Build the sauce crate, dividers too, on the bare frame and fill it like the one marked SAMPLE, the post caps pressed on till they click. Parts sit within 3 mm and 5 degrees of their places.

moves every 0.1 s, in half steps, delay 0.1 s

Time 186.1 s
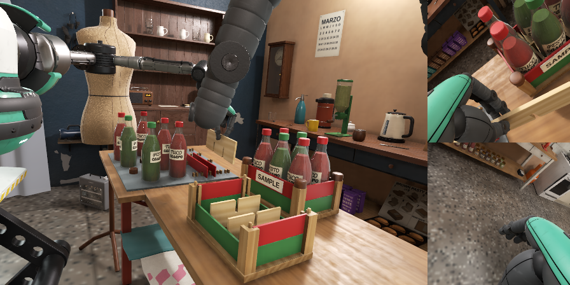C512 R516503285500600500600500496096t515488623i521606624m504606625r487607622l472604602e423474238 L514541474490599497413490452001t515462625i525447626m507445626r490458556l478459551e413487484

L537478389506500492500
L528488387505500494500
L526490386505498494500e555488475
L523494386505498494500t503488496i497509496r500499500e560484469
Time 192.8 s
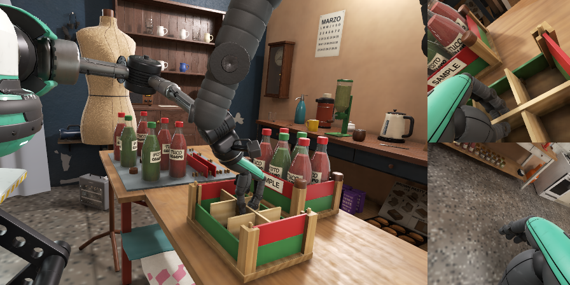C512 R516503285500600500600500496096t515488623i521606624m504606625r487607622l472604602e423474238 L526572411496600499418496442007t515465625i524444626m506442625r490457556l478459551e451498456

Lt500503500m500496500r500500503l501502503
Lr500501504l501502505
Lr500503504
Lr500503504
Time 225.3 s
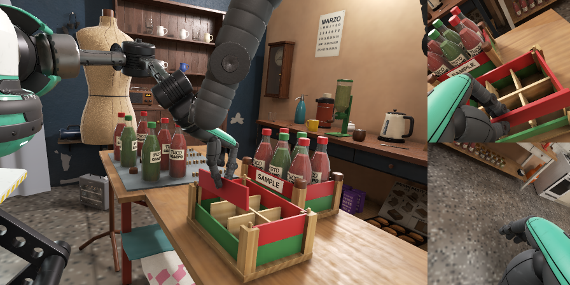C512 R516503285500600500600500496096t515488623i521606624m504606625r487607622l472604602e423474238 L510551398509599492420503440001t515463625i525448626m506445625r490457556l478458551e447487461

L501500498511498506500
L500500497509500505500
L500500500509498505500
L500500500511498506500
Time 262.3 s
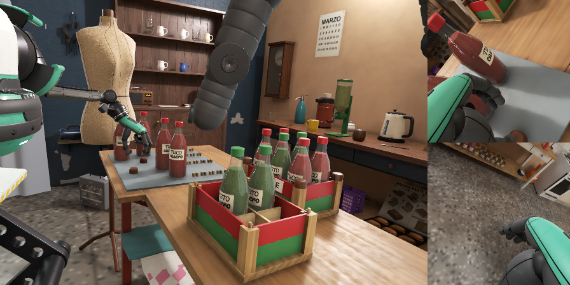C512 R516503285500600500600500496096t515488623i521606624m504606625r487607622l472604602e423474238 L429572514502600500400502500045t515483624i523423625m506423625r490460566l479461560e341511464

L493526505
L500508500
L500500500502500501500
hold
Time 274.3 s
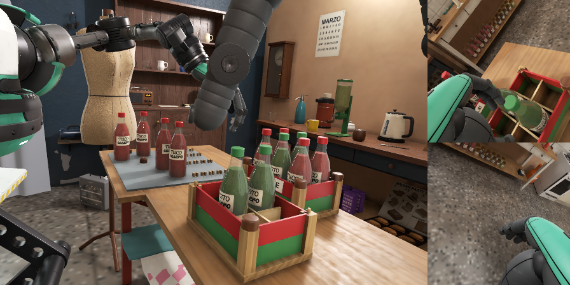C512 R516503285500600500600500496096t515488623i521606624m504606625r487607622l472604602e423474238 L503522415502600500400502495044t514483624i524423625m506423625r490460566l479461560e422471477

L450502606502476501500e412526540
L450502606502476501500e409528535
L448502604502474501500e408536529
L448500604502474501500e409538522
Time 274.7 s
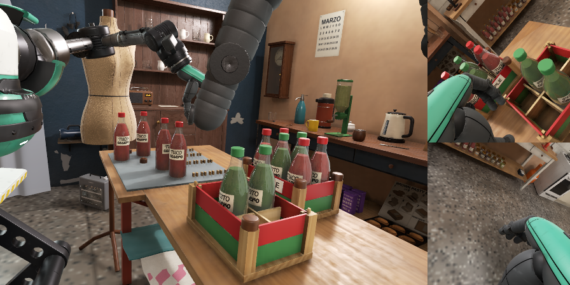C512 R516503285500600500600500496096t515488623i521606624m504606625r487607622l472604602e423474238 L492522437502600501403502477044t514483624i524423625m506423625r490460566l479461560e403477485

L447504603502476501500e406542515
L447502603500476500500e408542507
L445502602500476500500
L444498601502476501500
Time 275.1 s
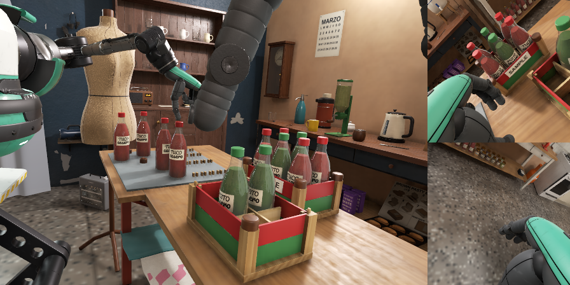C512 R516503285500600500600500496096t515488623i521606624m504606625r487607622l472604602e423474238 L483523455503600500407503463044t514483624i524423625m506423625r490460566l479461560e384486487

L441500598502476501500
L437502596502476501500
L436502595502476501500
L434500593502476501500
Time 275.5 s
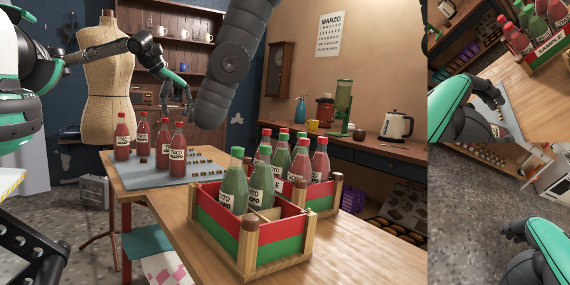C512 R516503285500600500600500496096t515488623i521606624m504606625r487607622l472604602e423474238 L470523475502600501415503448044t514483624i524423625m506423625r490460566l479461560e368496484

L433500592502474501500e443546473
L431500591501476498500
L430500590501476498500
L426500587502476501500
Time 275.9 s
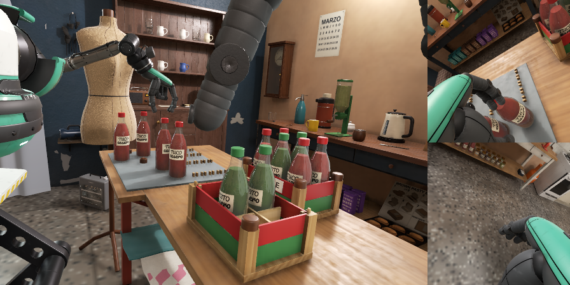C512 R516503285500600500600500496096t515488623i521606624m504606625r487607622l472604602e423475238 L456523494503600502425503434044t514483624i524423625m506423625r490460566l479461560e356504477

L425500586502476501500e461528469
L425500586502476501500e467526471
L425500586500476500500e474522475
L425500586500476500500e479516478
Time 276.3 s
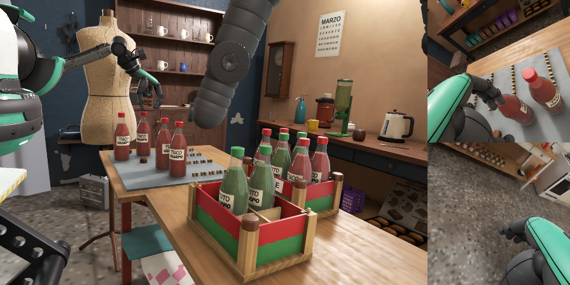C512 R516503285500600500600500496096t515488623i521606624m504606625r487607622l472604602e423474238 L441524512503600502437503422044t514483624i524423625m506423625r490460566l479461560e349509471

L425500586502476501500e484516482
L423498585502476501500
L424500583502476501500
L423500585500476500500
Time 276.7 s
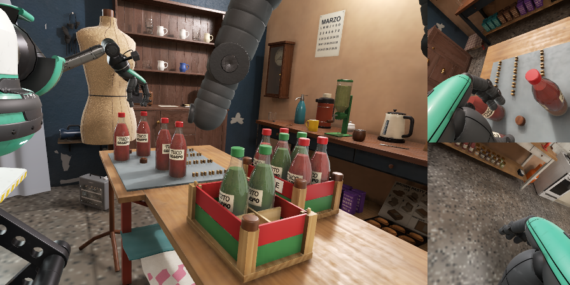C512 R516503285500600500600500496096t515488623i521606624m504606625r487607622l472604602e423474238 L425524530502600502451503413044t514483624i524423625m506423625r490460566l479461560e345511468

L425500586501476498500e497500498
L426500584503476500500e503502502
L427504583502476501500e505500504
L435510576502478501500e507494508
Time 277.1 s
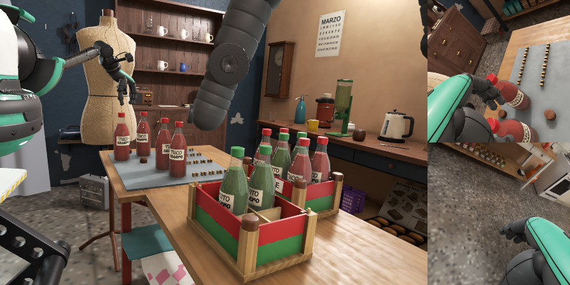C512 R516503285500600500600500496096t515488623i521606624m504606625r487607622l472604602e423474238 L410524547502600502467503406044t514483624i524423625m506423625r490460566l479461560e345511468

L456524552503486500500
L477536525503494500500
L494526508
hold
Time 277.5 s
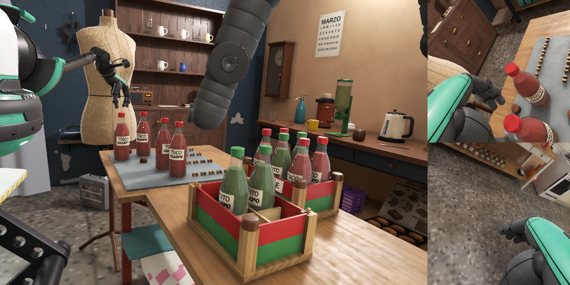C512 R516503285500600500600500496096t515488623i521606624m504606625r487607622l472604602e423474238 L403530554502600503473503404044t514483624i524423625m506423625r490460566l479461560e345512468

L501500498
hold
L500502500
L500514503
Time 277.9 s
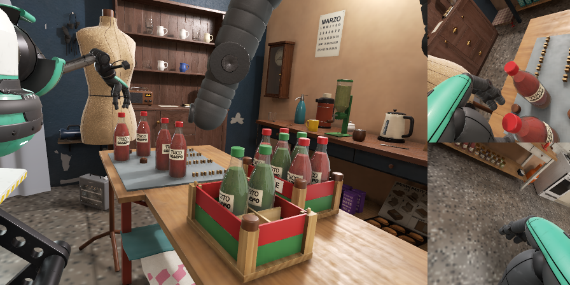C512 R516503285500600500600500496096t515488623i521606624m504606625r487607622l472604602e423474238 L403530554502600503473504404044t514483624i524423625m506423625r490460566l479461560e345512468

L500528503
L499534502
L500532500500498500500
L500530500e499512494
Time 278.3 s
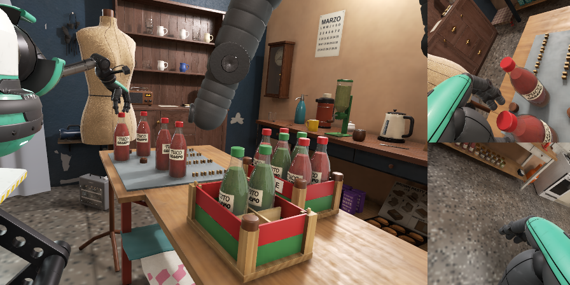C512 R516503285500600500600500496096t515488623i521606624m504606625r487607622l472604602e423474238 L403536555502600503473504404044t514483624i524423625m506423625r490460566l479461560e344512467

L501526498500500500500
L501524498
L500520500
hold
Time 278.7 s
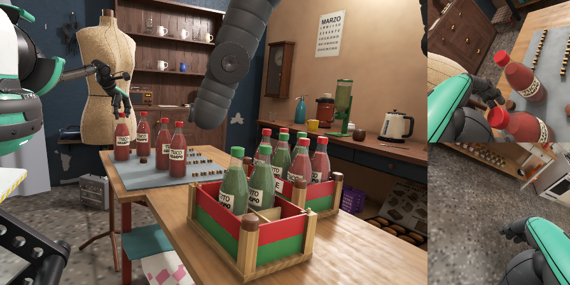C512 R516503285500600500600500496096t515488623i521606624m504606625r487607622l472604602e423474238 L404542555502600503473503404044t514483624i524423625m506423625r490460566l479461560e344514466

hold
L500500500
Lt501494500i500505500m500505500
Lt501489500i500511500m500511500
Lt500488500i500511500m500511500
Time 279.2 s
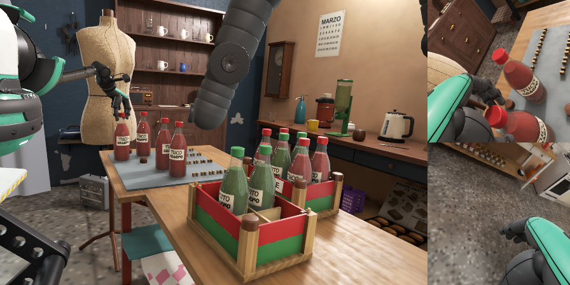C512 R516503285500600500600500496096t515488623i521606624m504606625r487607622l472604602e423474238 L404542555502600503473503404035t515478624i524428625m506428625r490460566l479461560e344514466

Lt500490500i500511500m500511500
Lt500493498i499502499m500503499r500500499l500500499
Lt502480493i498508497m499509496r500500497l500500498
Lt504466484i498514494m499515492l501500497
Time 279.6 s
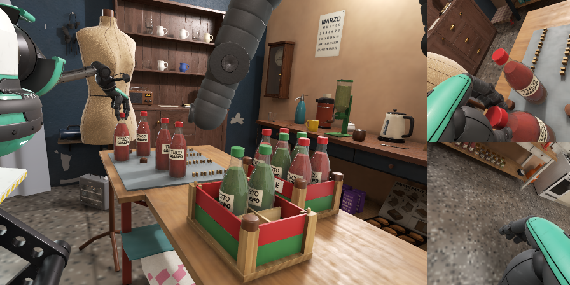C512 R516503285500600500600500496096t515488623i521606624m504606625r487607622l472604602e423474238 L404542555502600503473503404021t515470624i523435625m506433625r490460564l478461558e344514466

Lt504466484i498516494m499517492r500500497
Lt504465483i498519493m500520491r500500497l501499497
Lt504465484r500500497
Lm499520491r500500497l500500498
Lr500500497l500500498
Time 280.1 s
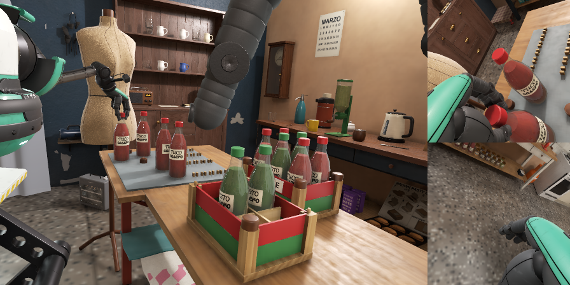C512 R516503285500600500600500496096t515488623i521606624m504606625r487607622l472604602e423474238 L403542555502600503473503404020t516470624i525436624m507434625r490460560l479460555e343514466

hold
L500494500i496518494r500499498l500499498
L500486500
L504474495500502500500
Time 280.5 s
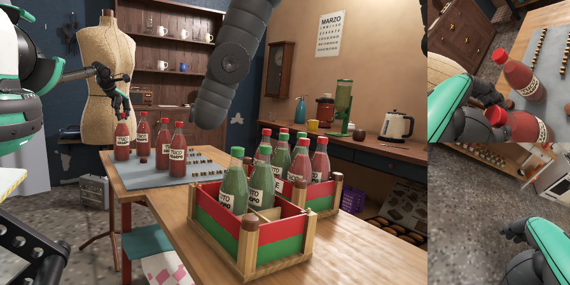C512 R516503285500600500600500496096t515488623i521606624m504606625r487607622l472604602e423474238 L404542555502600503473503404020t515470624i524436625m506434625r490459558l479460552e344514466

L510460487500504500500r499499499l500499499
L518452474500508500500
L529444459500512500500
L542448447500518500500m500519491r500499499l500499499e500500500
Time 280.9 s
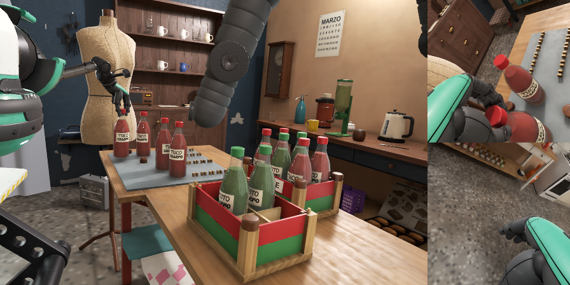C512 R516503285500600500600500496096t515488623i521606624m504606625r487607622l472604602e423474238 L406535551502600503469503405020t515470624i523436625m505434625r490458557l478459551e343513466

L552456434500524500500e501506498
L559466425500528500500t503466484r500498499e500506497
L566472417500530500500e498502499
L568476411500530500500e502502501
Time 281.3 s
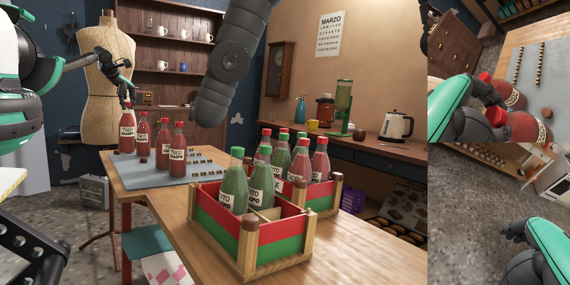C512 R516503285500600500600500496096t515488623i521606624m504606625r487607622l472604602e423474238 L417528538502600503454504412020t515470624i523436625m506434625r490457556l478458551e343513466

L569478409500530500500e506502505
L570478410498532499500
L569480412498532499500
L569480412498532499500e516490518
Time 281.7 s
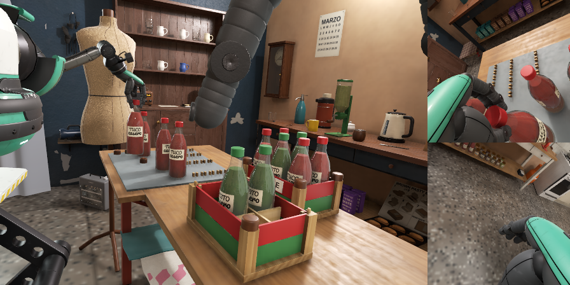C512 R516503285500600500600500496096t515488623i521606624m504606625r487607622l472604602e423474238 L431524520503600503435504424020t515470624i523436625m506434625r490457556l478458551e345513467

L569478412498532499500e523490523
L569478412500532500500e523486526
L569478412500530500500e529478531
L570478410498530499500e535476533
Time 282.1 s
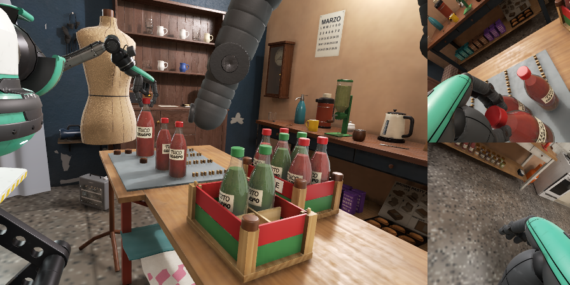C512 R516503285500600500600500496096t515488623i521606624m504606625r487607622l472604602e423474238 L445521502503600503420504440020t515470624i523436625m506434625r490457556l478458551e349510472

L569478412498532499500e540472534
L569478412500532500500e546466536
L566480412500530500500
L568480411498530499500
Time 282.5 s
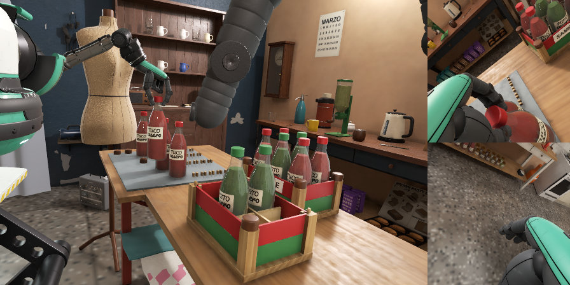C512 R516503285500600500600500496096t515488623i521606624m504606625r487607622l472604602e423474238 L459517483504600502409504459020t515470624i523436625m506434625r490457556l478458551e359503479

L569478412498532499500
L569478412500532500500
L568478414500532500500
L568478414498530499500
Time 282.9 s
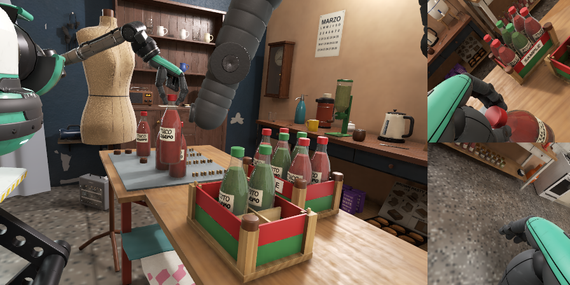C512 R516503285500600500600500496096t515488623i521606624m504606625r487607622l472604602e423474238 L473514465503600501402503481020t515470624i523436625m506434625r490457556l478458551e373492485

L568476414500530497500
L569478412500530497500
L569478412500532497500e585444498
L568480414498530499500t503466485i498517494m499518492e586444491
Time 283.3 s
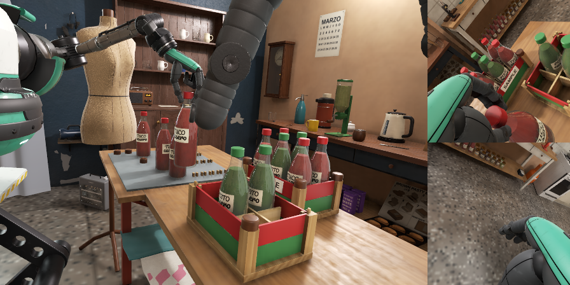C512 R516503285500600500600500496096t515488623i521606624m504606625r487607622l472604602e423474238 L487511447504600500400504503020t515470624i523436625m506434625r490457556l478458551e390480487

L567480418498530499500e585452486
L562486421498528499500e579464483
L553496432500524497500e570476482
L544506448500518497500t503467486e556486483
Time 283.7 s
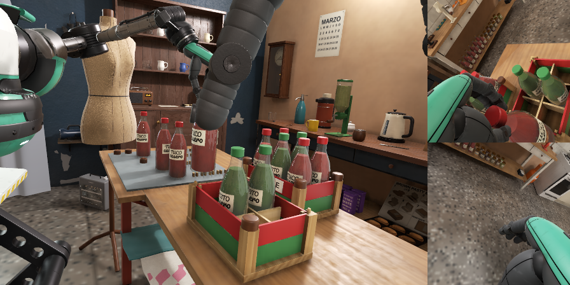C512 R516503285500600500600500496096t515488623i521606624m504606625r487607622l472604602e423474238 L500509430503600499403503523020t515470624i523436625m505434625r490457556l478458551e407472483

L532510462500514497500e540494488
L520510478500508497500e525496491
L509510489500504497500t503468486i498516494
L502506497m500517492
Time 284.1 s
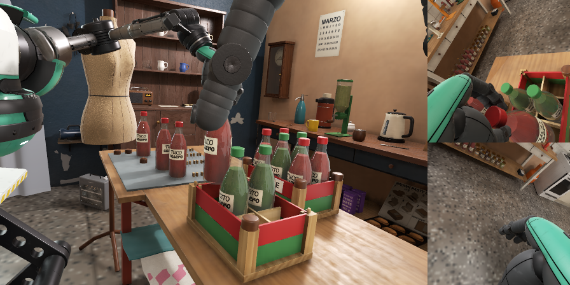C512 R516503285500600500600500496096t515488623i521606624m504606625r487607622l472604602e423474238 L507512423504600499405504532020t514470624i524436625m505434625r490457556l478458551e414471481

Lt503469486i498515494
Lt503469487
hold
Lt503468486
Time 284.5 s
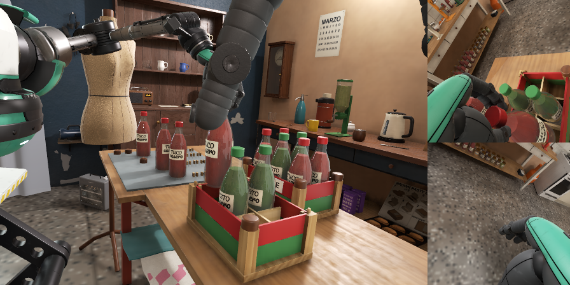C512 R516503285500600500600500496096t515488623i521606624m504606625r487607622l472604602e423474238 L507513422504600499405504532020t514470624i524436625m506434625r490457556l478458551e414472481

L499496502
L497500500
L497502500
L496504499
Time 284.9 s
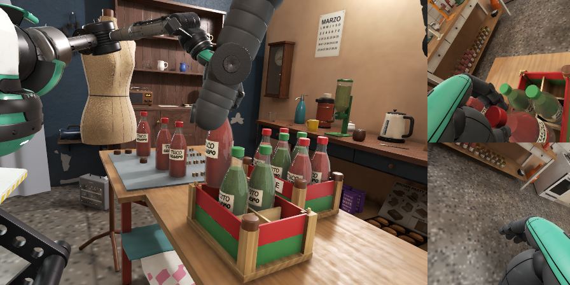C512 R516503285500600500600500496096t515488623i521606624m504606625r487607622l472604602e423474238 L507513423504600499405505532020t514470624i524436625m506434625r490457556l478458551e413472481

L497506498
L497508498
L497510500
L497512500t504467486i498516495m499518492
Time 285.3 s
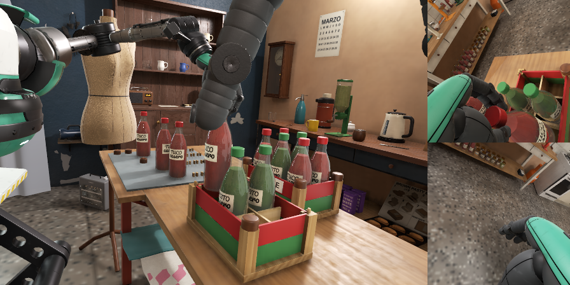C512 R516503285500600500600500496096t515488623i521606624m504606625r487607622l472604602e423474238 L506516422504600499405504532020t514470624i524436625m506434625r490457556l478458551e413473481

L498516499
L498518499
L500518500
L500516500t504469487i497514494m500517492
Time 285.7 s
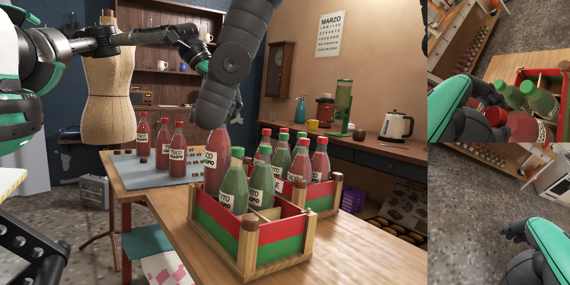C512 R516503285500600500600500496096t515488623i521606624m504606625r487607622l472604602e423474238 L506520423504600499405504532020t514470624i525437625m505434625r490457556l478458551e414475482

L498512499t504470488i497514495
Lt504471488i497513495m500516493
hold
hold
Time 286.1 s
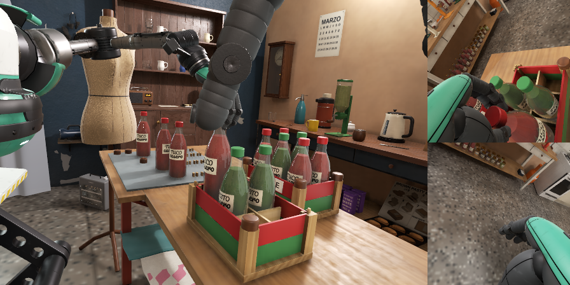C512 R516503285500600500600500496096t515488623i521606624m504606625r487607622l472604602e423474238 L506523423504600499405504532020t514470624i524436625m505434625r490457556l478458551e414476482

Lt504469487i497515495m500517492
hold
L498502499t504468486i497515494m500518492
L498518499
